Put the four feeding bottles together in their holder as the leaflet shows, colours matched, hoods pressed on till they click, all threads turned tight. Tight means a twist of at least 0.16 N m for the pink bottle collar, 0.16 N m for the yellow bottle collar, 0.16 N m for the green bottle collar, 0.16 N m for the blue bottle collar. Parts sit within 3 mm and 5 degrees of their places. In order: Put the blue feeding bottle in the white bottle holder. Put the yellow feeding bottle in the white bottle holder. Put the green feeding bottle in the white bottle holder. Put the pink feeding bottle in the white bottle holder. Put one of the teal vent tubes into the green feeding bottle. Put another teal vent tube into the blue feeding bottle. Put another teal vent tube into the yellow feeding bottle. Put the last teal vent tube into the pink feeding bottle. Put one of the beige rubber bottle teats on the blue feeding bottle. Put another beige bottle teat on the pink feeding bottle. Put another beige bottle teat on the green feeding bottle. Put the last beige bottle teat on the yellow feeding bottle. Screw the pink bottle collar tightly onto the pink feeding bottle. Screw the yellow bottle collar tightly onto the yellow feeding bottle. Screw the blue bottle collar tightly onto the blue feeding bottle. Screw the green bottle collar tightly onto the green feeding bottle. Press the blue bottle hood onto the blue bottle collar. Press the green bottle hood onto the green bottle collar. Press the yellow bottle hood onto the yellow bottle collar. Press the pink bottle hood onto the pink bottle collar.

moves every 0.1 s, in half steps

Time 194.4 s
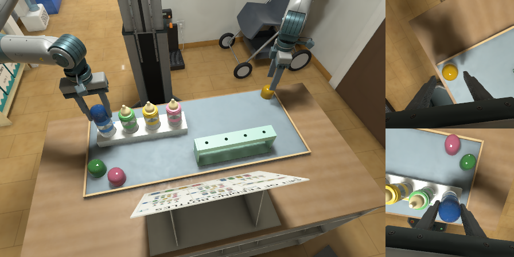C553 R415656375500600499403500474056e334593399 L584669437500600500491500400076e603552503

R496478502
R498466504
R498466504 L498496504500500500500
hold
R498492504
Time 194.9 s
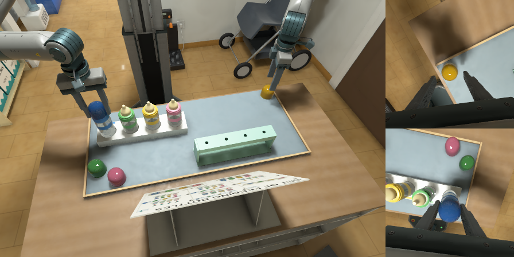C553 R415652375500600500403500474056e333591397 L584669437500600500491500400076e603552504

hold
hold
R498516500
R498530502500500500516
R498530504
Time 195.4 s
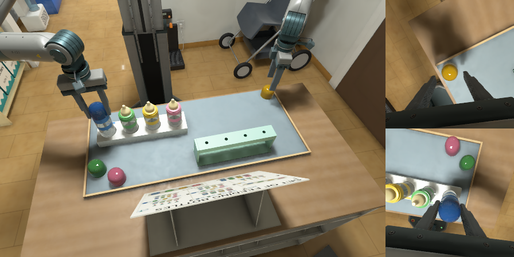C553 R415654375500600500403500474064e333592398 L584669437500600500491500400076e603552504

hold
hold
hold
hold
R498464502
R498428500
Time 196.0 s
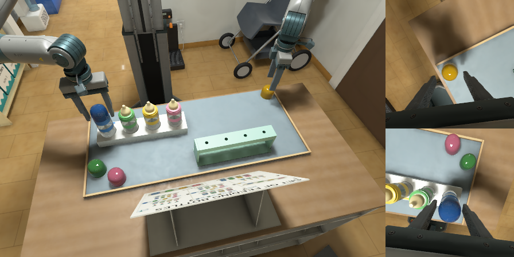C553 R415655375500600500403500474072e333592398 L584669437500600500491500400076e603552504

R497398490500492500500
R494396479500478500500
R494420451500452500500
R493454425500428500504e511440471
R491494402500408500500e517446472
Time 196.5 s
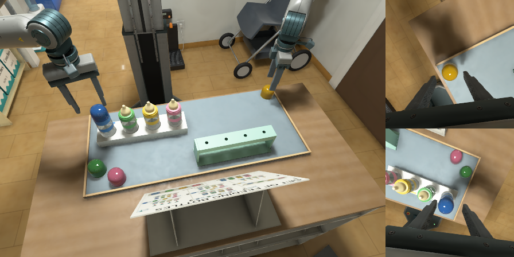C553 R415637368500600500412500453076e334581393 L584669437500600500491500400076e603552504

R491524390500398500500e523462477
R489552388500396500500e530484481
R489576390498398500500
R491604402498408500500
R491626418498422500500
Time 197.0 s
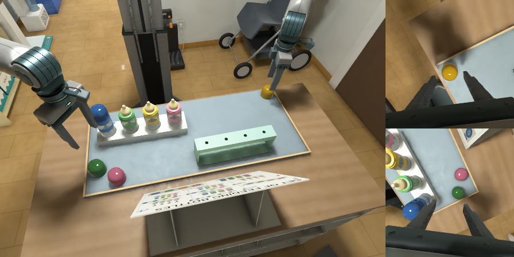C553 R413648344500600501467501406076e340578389 L584669437500600500491500400076e603552504

R494626447496446500500
R495612471496470500500
R497574494
R498538502
hold
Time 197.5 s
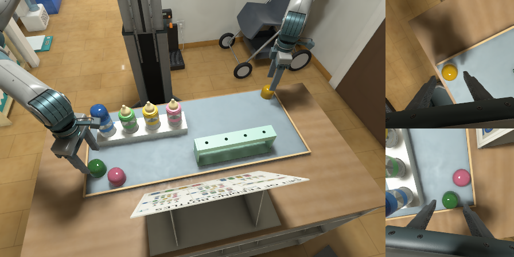C553 R413669337500600501491501400076e347586389 L584669437500600500491500400076e603552504

hold
R498500502
R498502502
R498522500
R500546500
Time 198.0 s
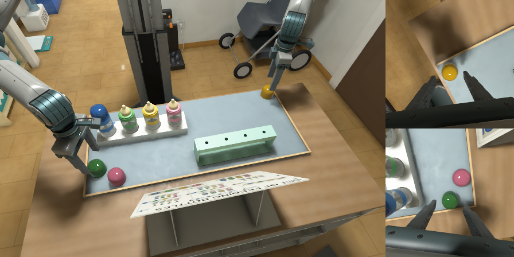C553 R413670337500600500490500400076e347587390 L584669437500600500491500400076e603552504

R500570500
R500578500e529534507
R500570500e525528507
R498556502
R498532502
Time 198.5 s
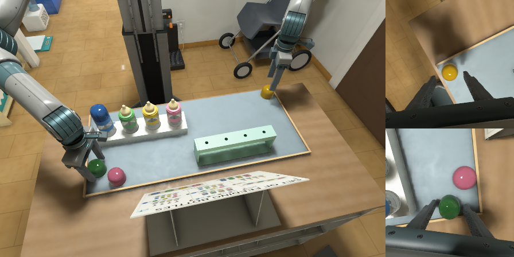C553 R413685337500600500490500400076e352593391 L584669437500600500491500400076e603552504

R498514502
hold
R498500504500500500460
R498498502500500500460
R498498502500500500460
hold
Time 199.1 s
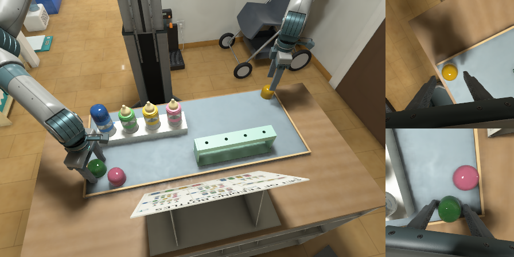C553 R413687337500600500490500400076e352594392 L584669437500600500491500400076e603552504

hold
R498498502500500500460
R498500502498500500490
R498500502498500500490
R498498502500500500490
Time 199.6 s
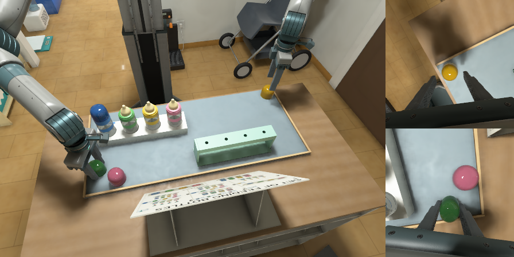C553 R413687337500600500490500400050e352594392 L584669437500600500491500400076e603552504

R498498502500500500490
R498498502500500500490
hold
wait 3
R500470504
R500436504500500498500
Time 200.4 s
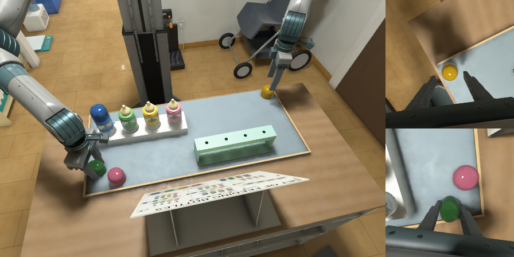C553 R413686337500600500490500400049e352594392 L584669437500600500491500400076e603552504

R503394508
R506370515
R511358527500500496500e466436484
R517356540
R525362557501502494500
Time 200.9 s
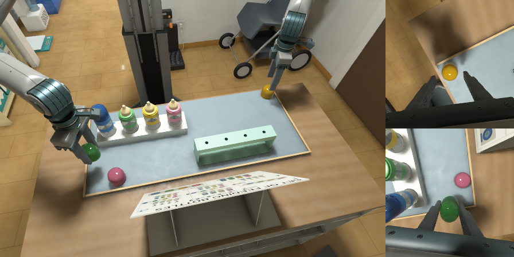C553 R415660340502600499490499400049e343582389 L584669437500600500491500400076e603552504

R534372574501502492500
R543392596501502488500
R551412611502502486500
R560440626502502486500
R563464632502502486500e500512504
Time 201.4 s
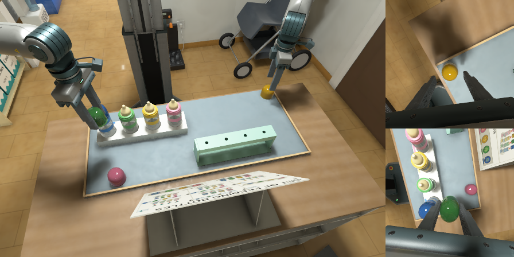C553 R424638360509600497489498401049e338576389 L584669437500600500491500400076e603552504

R560490626502500486500e507522505
R553508611502500486500e509526505
R535524577e509532507
R519532545
R506526517
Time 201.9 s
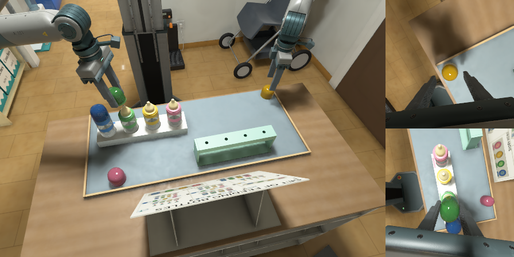C553 R434640380517599498488500401049e339582391 L584669437500600500491500400076e603552504

R501514506
hold
hold
hold
hold
R498518500
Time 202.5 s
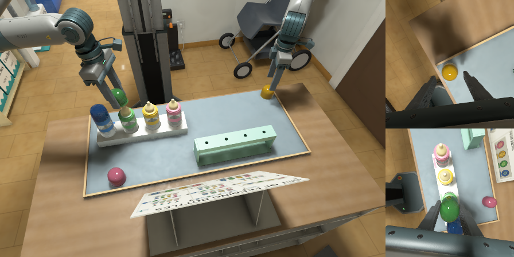C553 R435642381517599498488500401049e339583391 L584669437500600500491500400076e603552504

R498538500
R498558500
R498560500
R498548502
R500532502498500498490
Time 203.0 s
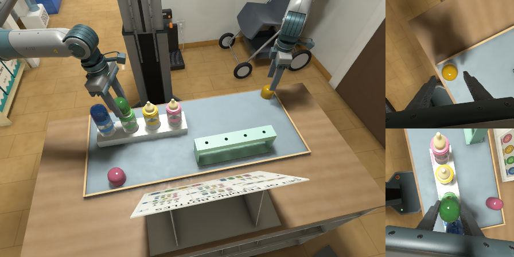C553 R435653380517599498488500401052e339588393 L584669437500600500491500400076e603552504

R504514502498500498490
R506506501498500500490
R508500499500500500490
R508500499500500502490
R506500501501502510490
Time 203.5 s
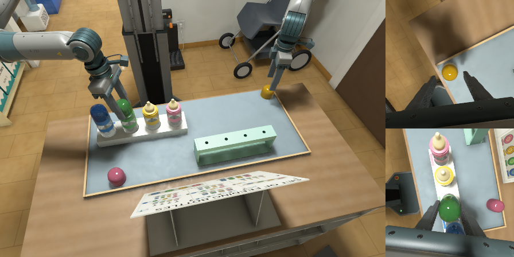C553 R437654380517599498488500401055e341590393 L584669437500600500491500400076e603552504

R502502502502500518500
R502502502503500525500
R500504502503500527500
R496502502502500520500
R492502503
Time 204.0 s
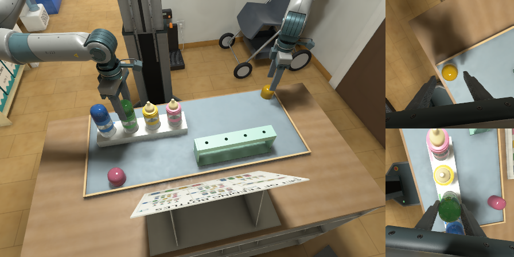C553 R437655380500600500488500401056e351588389 L584669437500600500491500400076e603552504

R490500503
hold
hold
hold
hold
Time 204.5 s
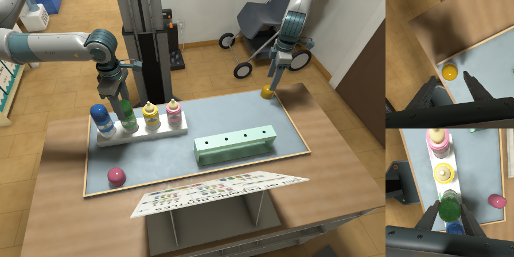C553 R436655380500600500488500401056e352588389 L584669437500600500491500400076e603552504

hold
hold
R496506502
R496514502
R498522502
R498526502
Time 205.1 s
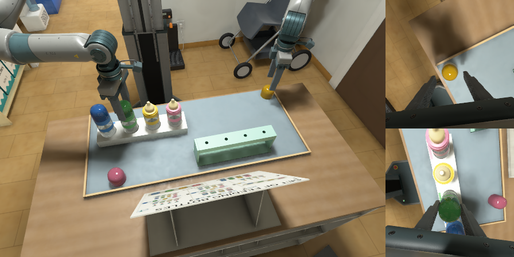C553 R436656380500600500488500401056e352588389 L584669437500600500491500400076e603552504

R498528502
R496524502
R496510502
R496492502
R496476502
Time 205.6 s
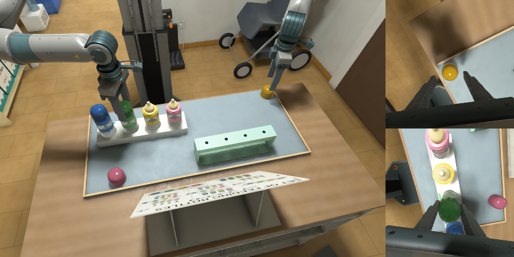C553 R437656380500600500488500401056e352589389 L584669437500600500491500400076e603552503

R496464504
R496466504
hold
hold
R498496502
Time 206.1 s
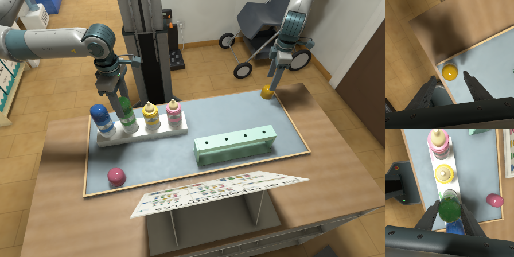C553 R436652380500600499488499401056e351586388 L584669437500600500491500400076e603552504

hold
R498498502
hold
hold
L498498504
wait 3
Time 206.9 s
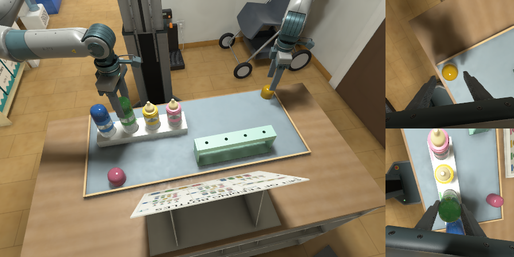C553 R436652380500600500488500401056e351586388 L584669437500600500491500400076e603552504

L500520502
L500546500
L500570500
R498500502 L498578500
R498514502 L498568502
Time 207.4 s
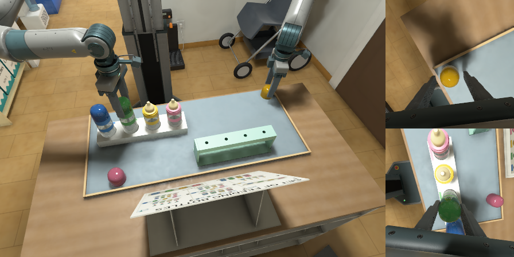C553 R436652380500600500488500401056e351586388 L584681437500600500491500400076e603554497

R498528502 L498552502
R496528504 L498528502
hold
hold
R498500502500500500516 L498498502500500500460
